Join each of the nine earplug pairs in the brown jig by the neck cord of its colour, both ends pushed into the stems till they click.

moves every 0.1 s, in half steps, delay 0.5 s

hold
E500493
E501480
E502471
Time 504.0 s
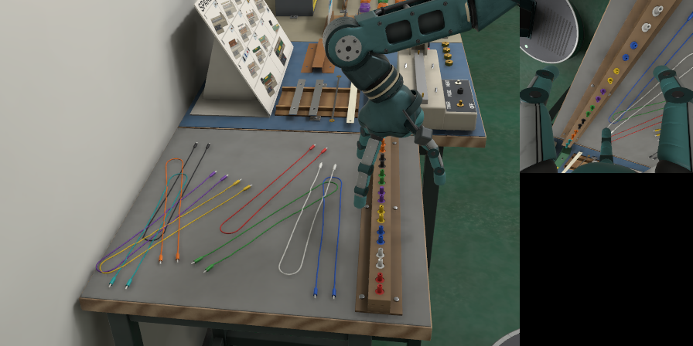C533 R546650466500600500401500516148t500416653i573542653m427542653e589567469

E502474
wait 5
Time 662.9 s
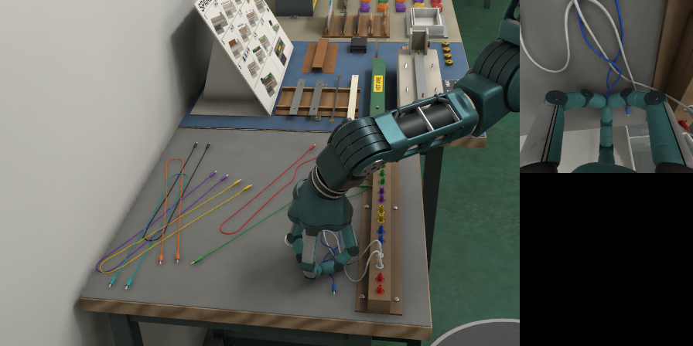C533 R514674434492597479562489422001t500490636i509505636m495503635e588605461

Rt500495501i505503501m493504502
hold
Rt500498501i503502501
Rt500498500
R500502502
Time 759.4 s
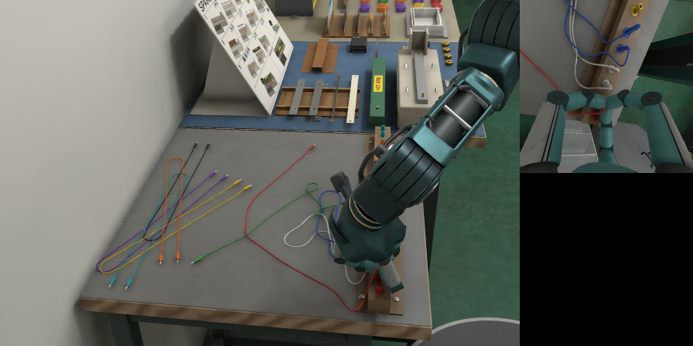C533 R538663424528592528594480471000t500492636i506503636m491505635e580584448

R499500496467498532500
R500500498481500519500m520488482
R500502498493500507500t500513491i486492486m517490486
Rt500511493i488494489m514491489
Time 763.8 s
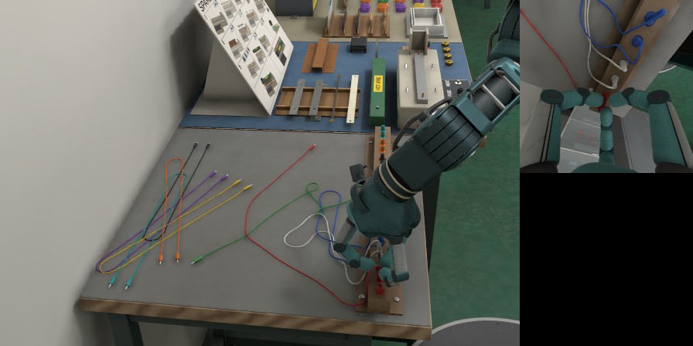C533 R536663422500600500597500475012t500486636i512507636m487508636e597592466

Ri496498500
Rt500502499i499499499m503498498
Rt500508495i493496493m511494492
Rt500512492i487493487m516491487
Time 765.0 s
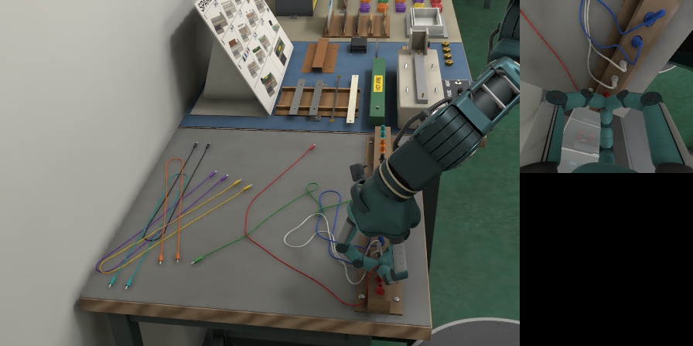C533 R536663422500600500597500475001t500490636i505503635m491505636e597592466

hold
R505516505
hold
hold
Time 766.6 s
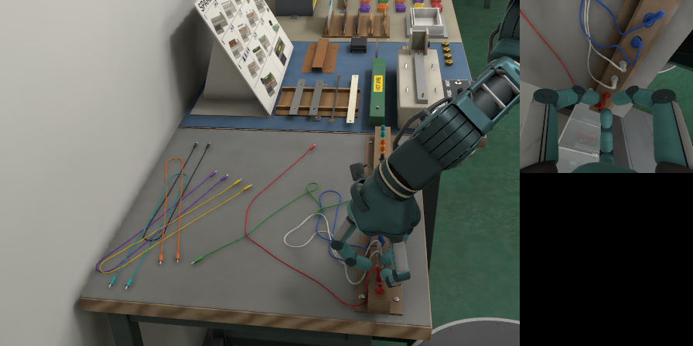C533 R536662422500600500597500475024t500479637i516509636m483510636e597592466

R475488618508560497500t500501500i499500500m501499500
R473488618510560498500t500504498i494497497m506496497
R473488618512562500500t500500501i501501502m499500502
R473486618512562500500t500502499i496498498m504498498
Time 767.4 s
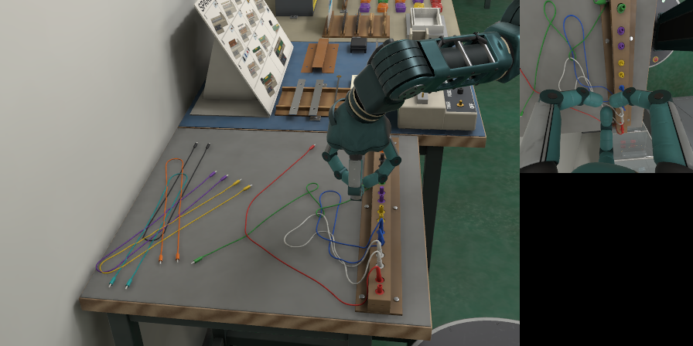C533 R532649459504600506567501426010t500486635i511506634m489507634e600593473

R473488620515560504500
R473486620515560506500
R473486620515560506500
R473488618515558506500
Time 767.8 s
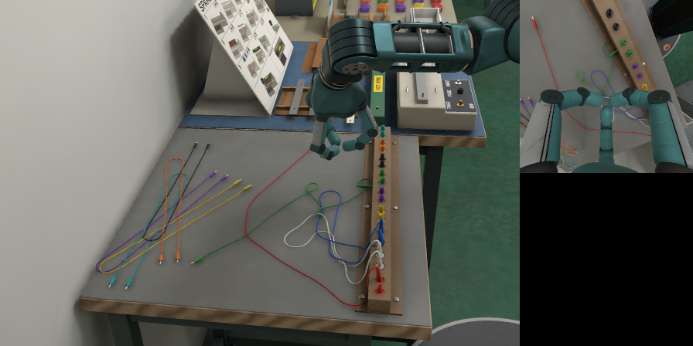C533 R527646485508599510527508404012t500485636i512507636m488507636e594592474

R476494609515554506500
R479502593513546504500
R487518557509530503500
R496528523504512501500
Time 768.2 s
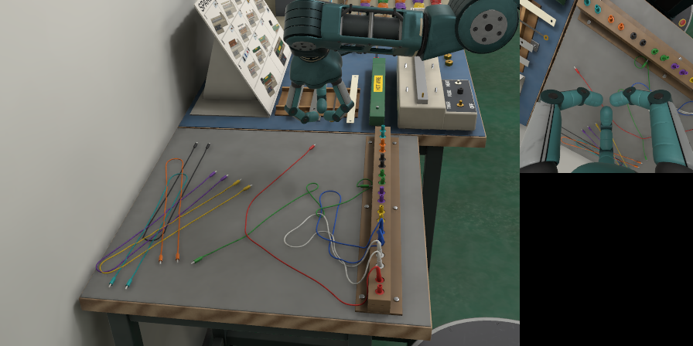C533 R522643511511598515482517403013t500485636i513507636m487507636e580589478

R499522506
hold
R500500498500500502500
hold
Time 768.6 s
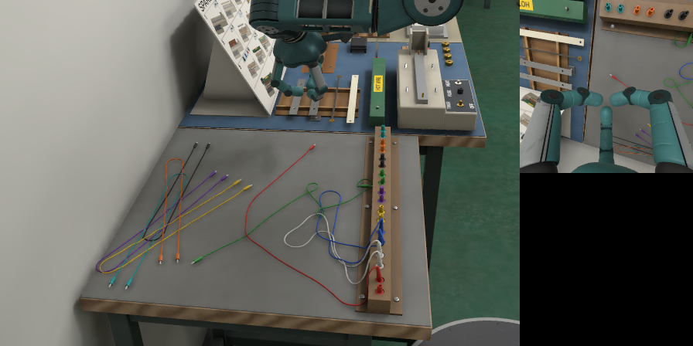C533 R517642531514597519450523417013t500485636i513507636m487507636e564581488

hold
hold
hold
hold
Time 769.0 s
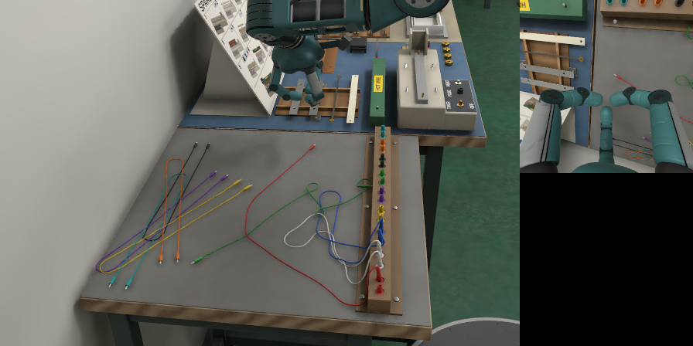C533 R517646534514597520445524420013t500485636i513507636m487507636e560578491

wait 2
R500504500
R500516500e498516500
R500532500e498532500
R500546500e496538501
R498548500e494536501
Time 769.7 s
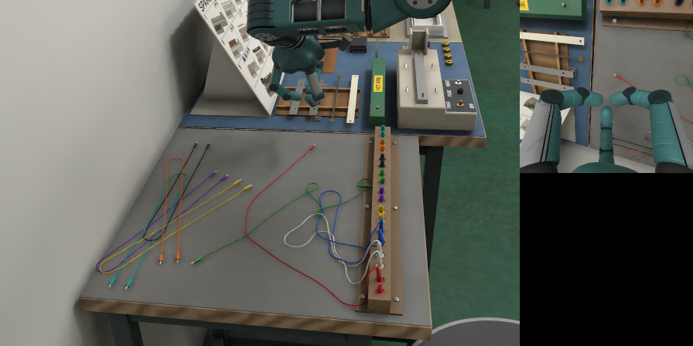C533 R517646534513597520445524420013t500485636i513507636m487507636e561578491

R498542500e496538501
R500538500e500540500
R502538500e500540500
R502534500e502540500
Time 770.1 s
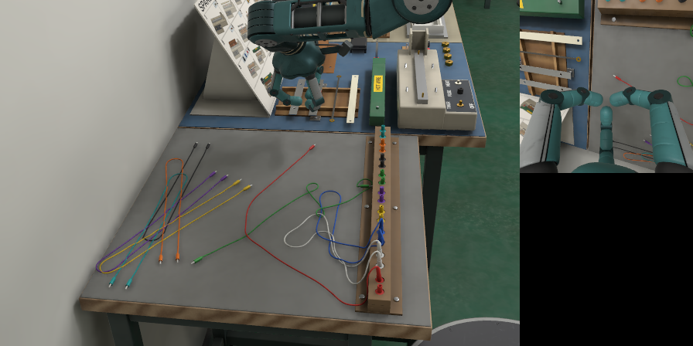C533 R517649534514597520445524420013t500485636i513507636m487507636e560582491

R500522500e504540497
hold
hold
hold
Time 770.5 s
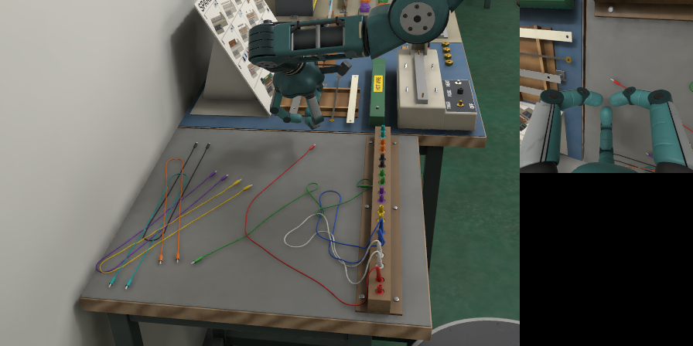C533 R517659534514597520445524420013t500485636i513507636m487507636e560590491

hold
hold
R507518495
R515534491
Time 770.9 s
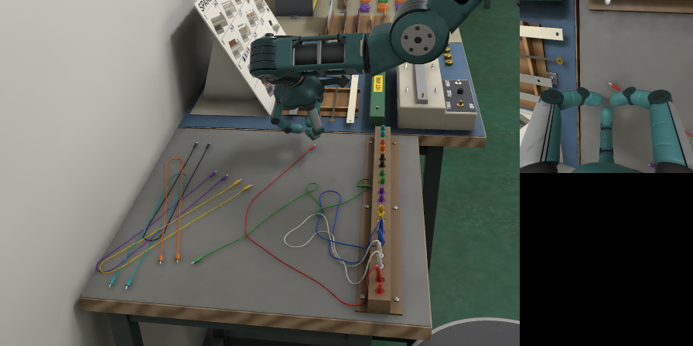C533 R517665534514597520445524420013t500485636i513507636m487507636e561597490

R517538491
R511534494
R507526495
R502516498
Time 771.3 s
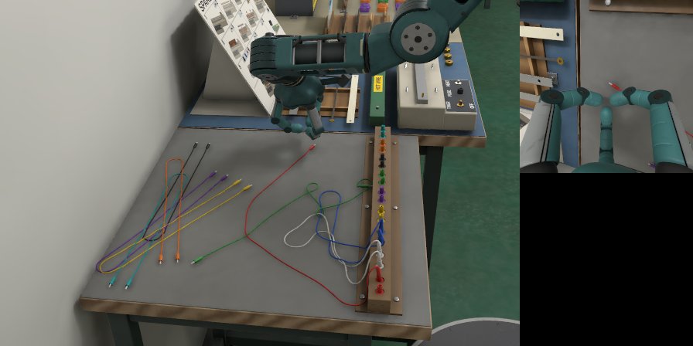C533 R517665534514597520445524420013t500485636i513507636m487507636e561597491

R500508500
hold
hold
Rt500503500i499499501m501499501
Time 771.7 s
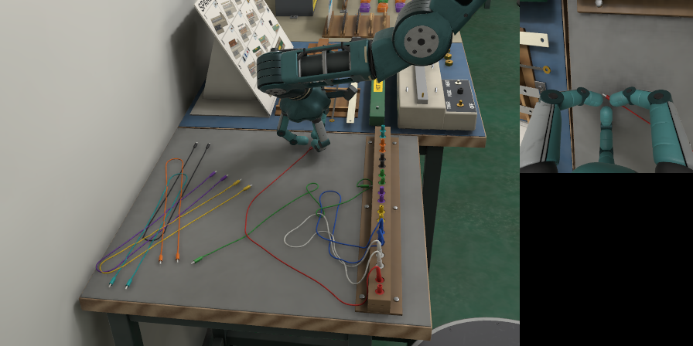C533 R520672532514597520445524420013t500485636i513507636m487507636e562598490

Rt500505500i497498501m503498501
Rt500505500i496498501m504498501
Rt500505500i496498500m504498500
Rt500504500i496498500m499500500
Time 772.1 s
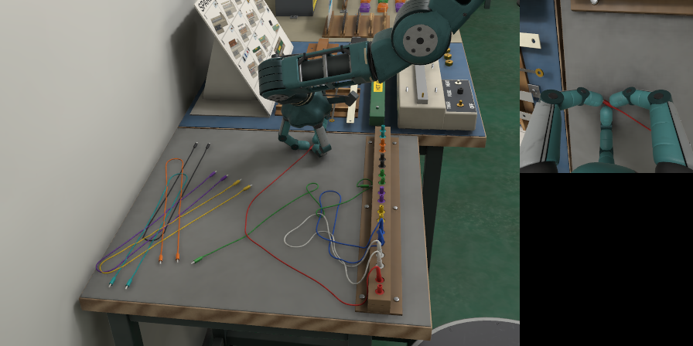C533 R520674532513597520445524420013t500485636i512507636m487507636e561597490

Rt500500499i499499499m502499499
Rt500501498i496498496m505497496
Rt500503498i494497495m508496495
Rt500503498i493496495
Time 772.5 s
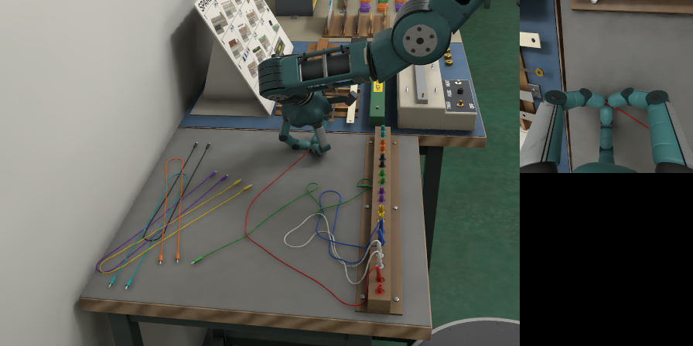C533 R520674532513597520445524420007t500489636i510506636m489506636e561597490

hold
Rm507496495
hold
hold
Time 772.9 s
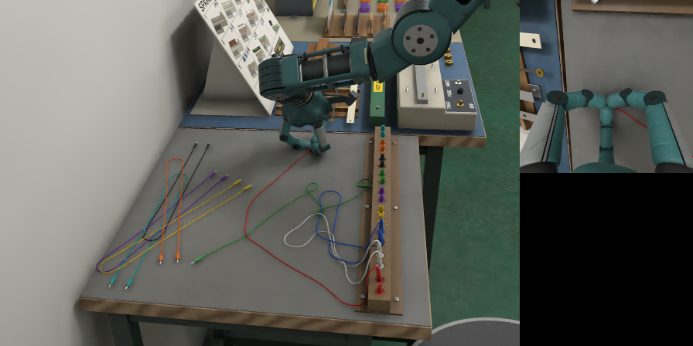C533 R520674532513597520445524420004t500491635i509505636m490506636e561597490

R500492500
R500480500
R500458500
R502442500
R498428498
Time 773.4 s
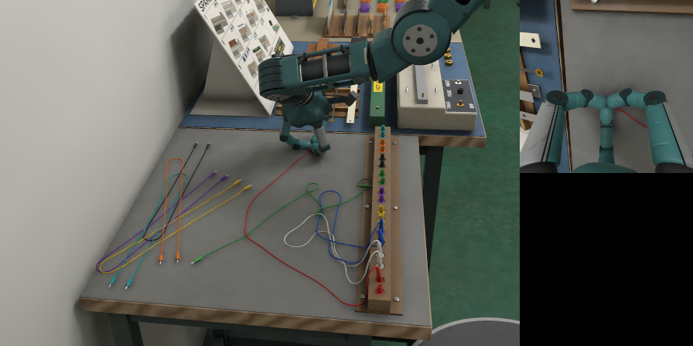C533 R520674532513597520445524420003t500491635i508505636m491505636e561597490

R488424498501502504500
R449444488500502522500
R411470476499504541500
R394482459494510550500
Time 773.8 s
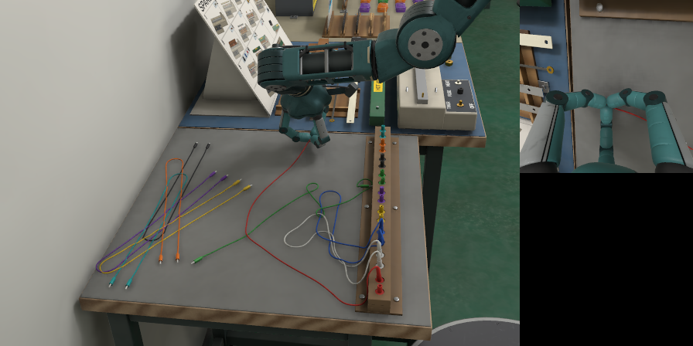C533 R520668532513597520445524420003t500491635i508505636m491505636e563599489

R395484444488516553500
R405488429483522554500
R417492414474526553500
R431494402468532550500
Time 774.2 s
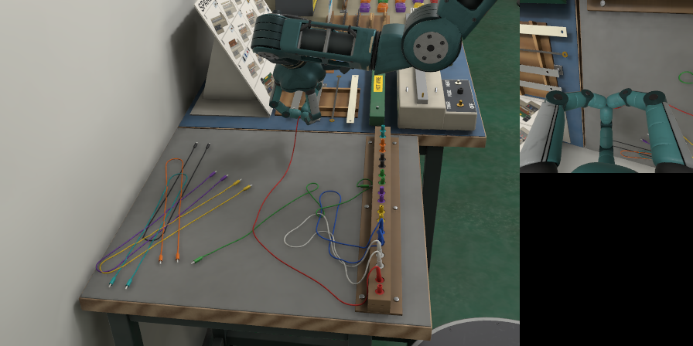C533 R512654530502598519441517421003t500491635i508505636m491505636e565600488

R443496392463540547500
R463496385457548536500
R484496381449552523500
R498498377446554515500
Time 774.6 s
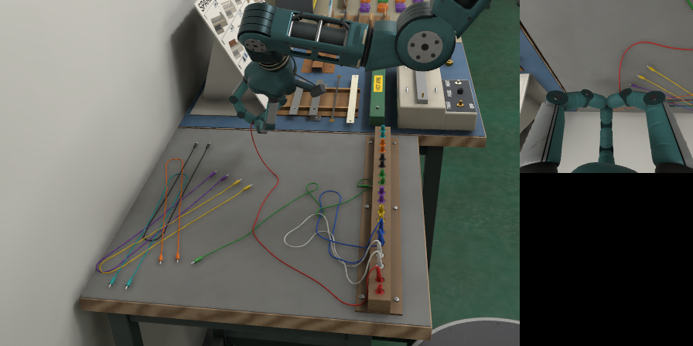C533 R489651517466593512430484430003t500491635i508505636m491505636e561598486

R506500375443556511500
R518502377444554503500
R531502379444554495500
R545502383445550485500
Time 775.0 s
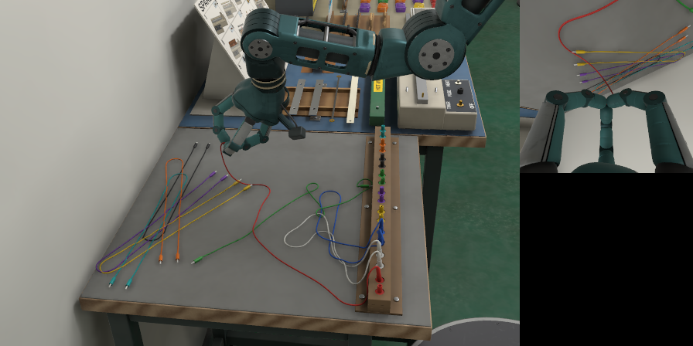C533 R477650492441581503424446465003t500491635i508505636m491505636e563600481

R558502387447546476500
R570502395452540467500
R577504404457536463500
R587506413463530460500
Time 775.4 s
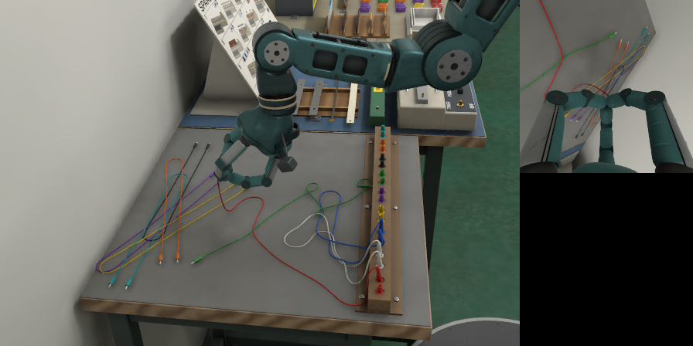C533 R479649465437577497424439522003t500491635i508505636m491505636e567602475

R596506421466526457500
R604508430472522452500
R608508440475518449500
R611508449480514451500
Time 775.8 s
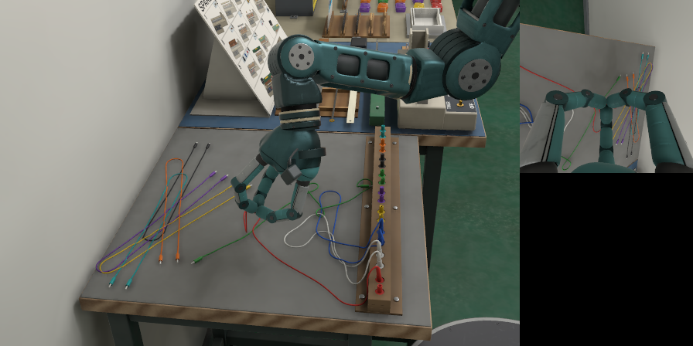C533 R493650441450586487430469565003t500491635i508505636m491505636e573604472

R615508459484512450500
R610506469488510451500t500503499i493497494
R600506479491508457500
R567512487493504473500
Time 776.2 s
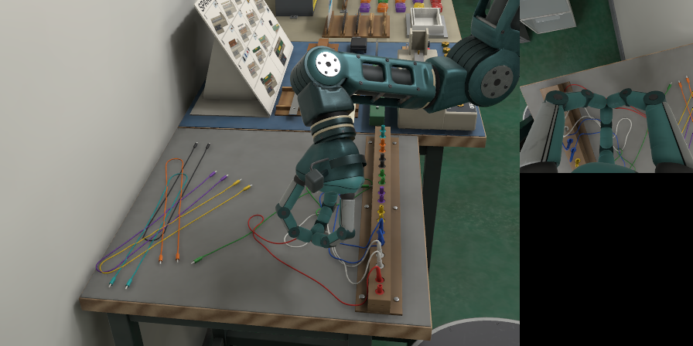C533 R515651424477594474441507580003t500491635i508505636m491505636e580607470

R536518494497502484500
R514514498
R504506499
hold
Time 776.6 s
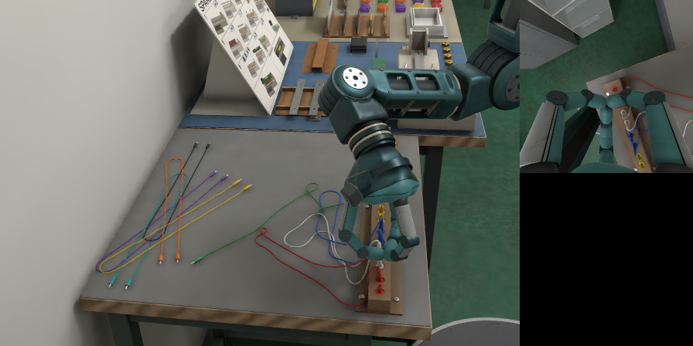C533 R540652415508593465456535583003t500491636i508505636m491505636e589609471

hold
R477504498
R456512493
R448522492
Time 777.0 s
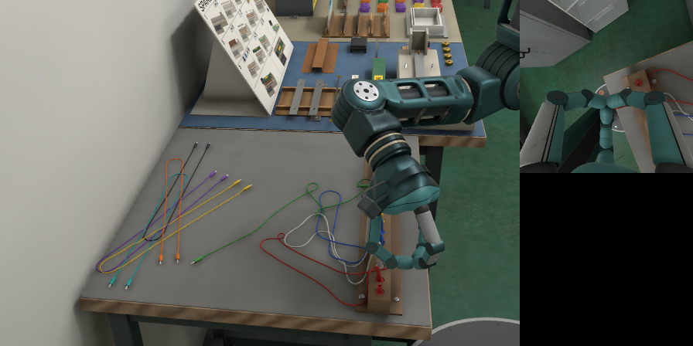C533 R547655414517591463462541583003t500491636i508505636m491505636e593610472

R454532493i492497494
R473534496i492497494
R492530499i492497494
R500520502i492497494
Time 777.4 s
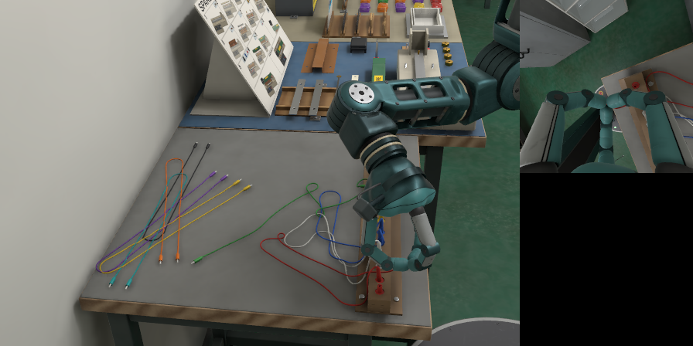C533 R546656414517591463462541583003t500491636i508505636m491505636e591610472

R502514502i492497494
R500512502i492497494
R502516502i493497494
R502518502500500500500i493498495
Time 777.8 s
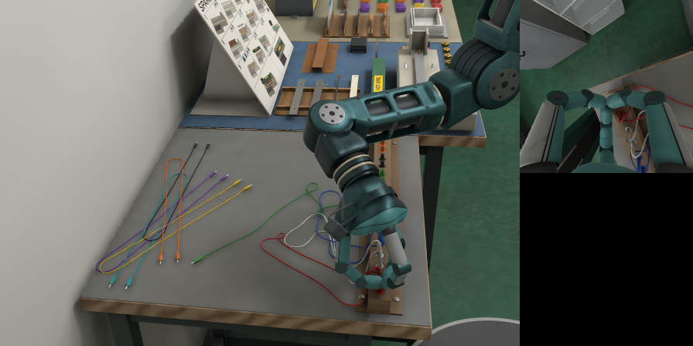C533 R536663412518591463462541583003t500491636i508505636m491505636e582608469

R502520502t500504497i494496496
R501518504
R499516508
R496512511
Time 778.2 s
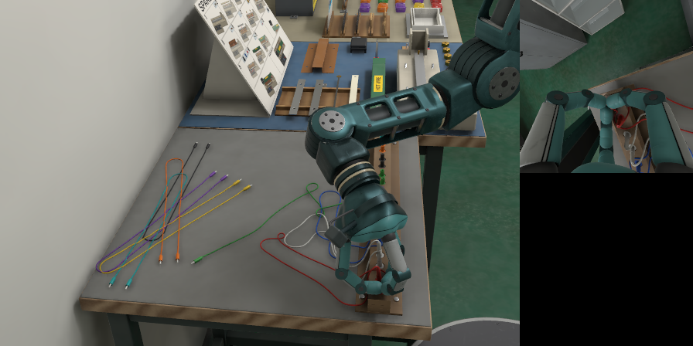C533 R536665413517591463461541583002t500491636i508505635m491505635e581607469

R496508513
R494506515
R494506515
R494506515
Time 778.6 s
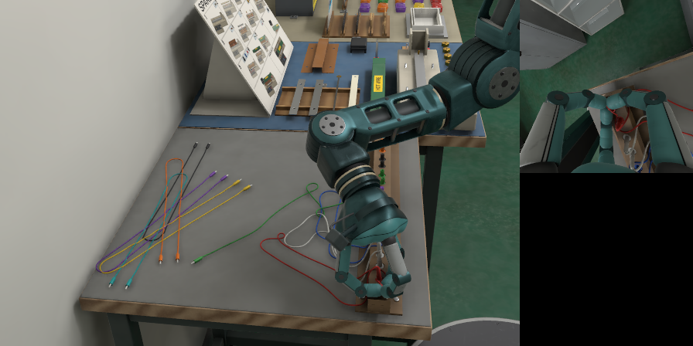C533 R536667413516591463461541583002t500492635i508505634m491505634e581607469

hold
R494506515
hold
Rt500507495i492495494m508495494
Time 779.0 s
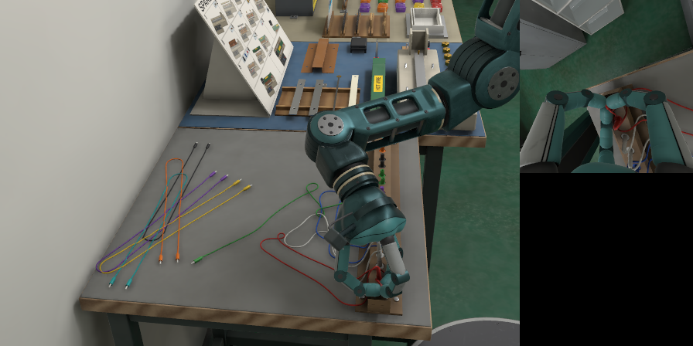C533 R536667413517591463461541583002t500491636i508505635m492505635e581607469

R494506513t500512491i486492488m514492488
Rt500515488i481489483m519489483
hold
R494504513t500514489
R497502509
R500498502500500500500m519489483
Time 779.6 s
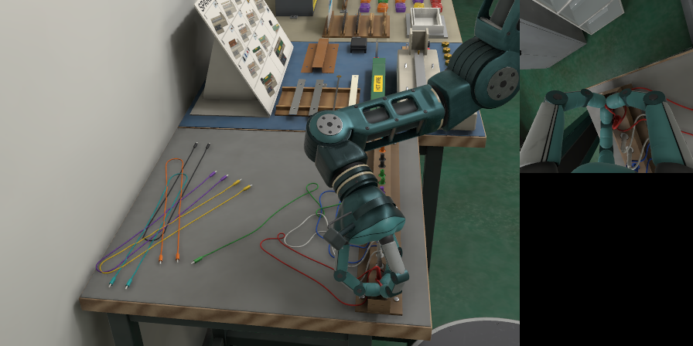C533 R536667414517591463461541583003t500490636i508505635m492505635e581607469

R502492498
R501484496
R501472496
R502466498504500501500
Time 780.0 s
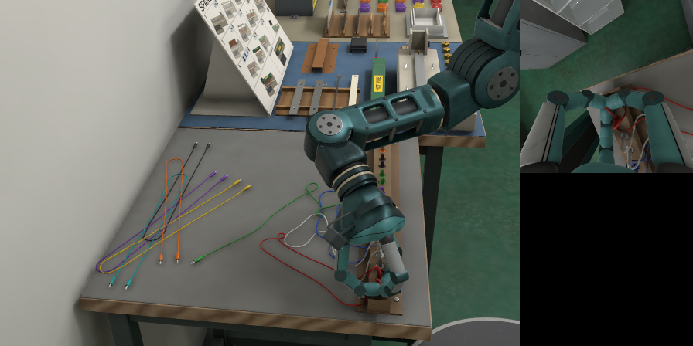C533 R536667414517591463461541583000t500492636i507504635m492505635e581607469

R502470500524500510500
R500478502548502518500
R499490504561506524500
R497496505562506528500
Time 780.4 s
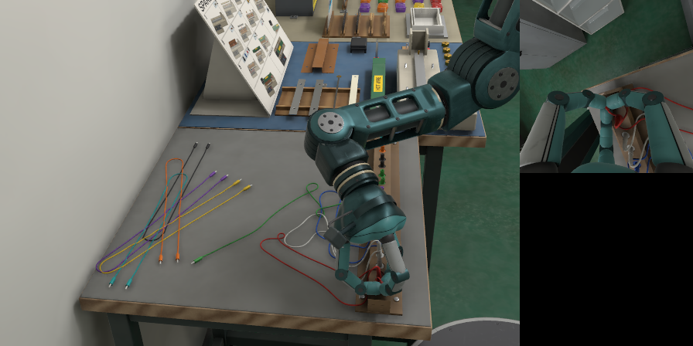C533 R536665413517591463461541583000t500492636i507504635m492505635e582607469

R497498505553504524500
R497500505539504518500
R498500502522502511500
hold
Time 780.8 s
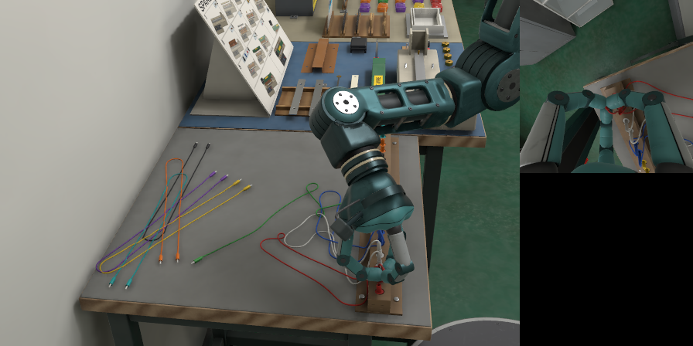C533 R536659414510598480459522589000t500492636i507504635m492505635e584608467

hold
hold
R499506504487500496500
R495512509478500491500
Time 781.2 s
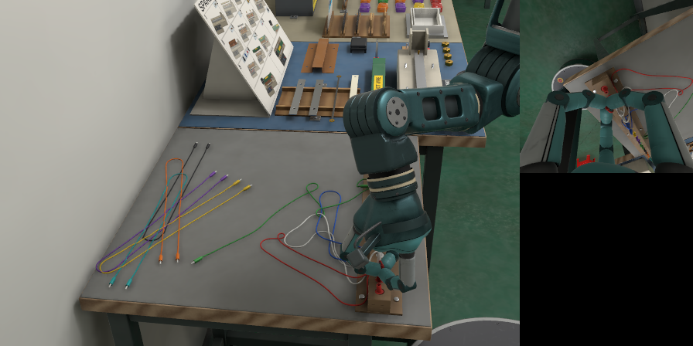C533 R535659416493598519463479590000t500492636i507504635m492505635e585607460

R495518509483500493500
R499522504
R500518502
R502512498
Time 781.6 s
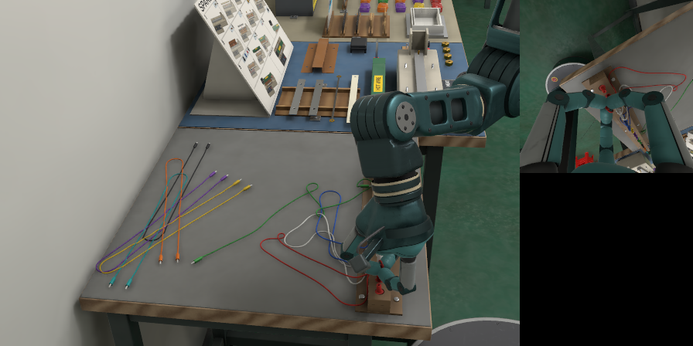C533 R535658416491597522463476590000t500492636i507504635m492505635e585607460

R502506498
R502506498
R502506500
R502506500
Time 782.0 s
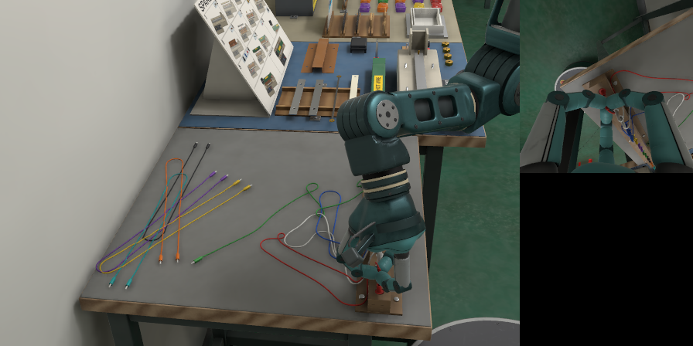C533 R535662417495599511463488592000t500492636i507504635m492505635e586608463

R502508500
R502510502
R503512504
R503514504
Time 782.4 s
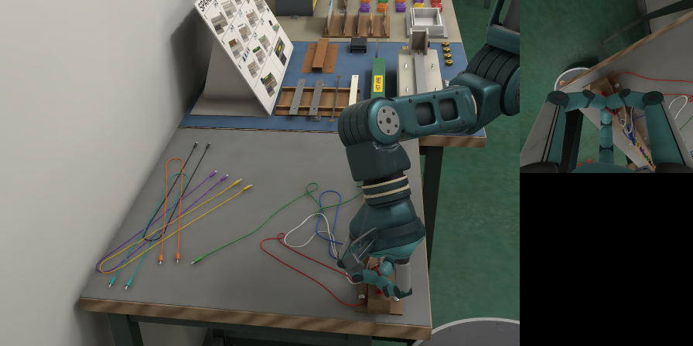C533 R535664416495599511463488592000t500492636i507504635m492505635e586608463

R501514504
R501514504
R502516502
R504516501
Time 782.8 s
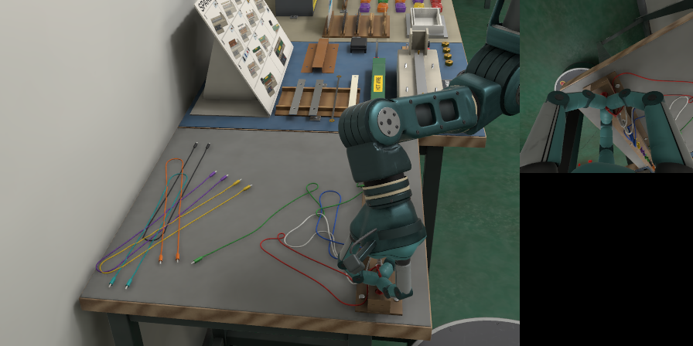C533 R535664416495599511462488592000t500492635i507504635m492505635e586608463

R504514501
hold
hold
hold
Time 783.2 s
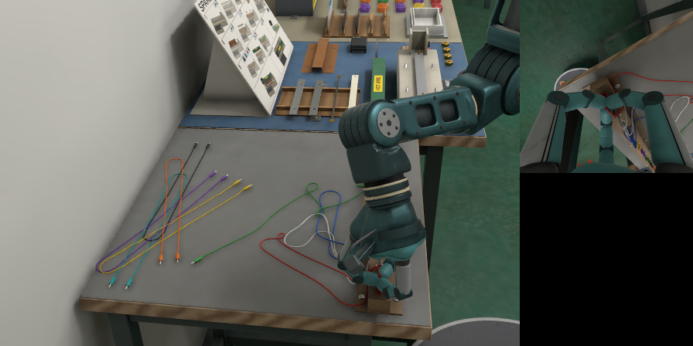C533 R535665417495599511463488592000t500492635i507504635m492505635e586608463

R502510502t500507495i489494492m511494492
R500504502t500500501i499500500m501500500
Rt500499500i501500500m499500500
R500502502500500498500t500498500i501501500
